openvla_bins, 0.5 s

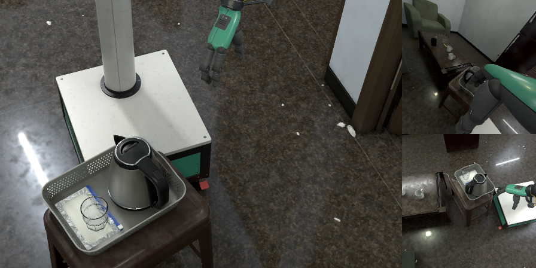R 72 -189 1889, 9 68 72, -60 61 -51, 111, tips 21 -8 153, 30 123 155, 6 125 155. Camera 2230, 3 -62 -78

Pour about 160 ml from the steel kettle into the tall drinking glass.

89 184 107 125 138 134 157 128 137 128 128 115 128 128 115 128
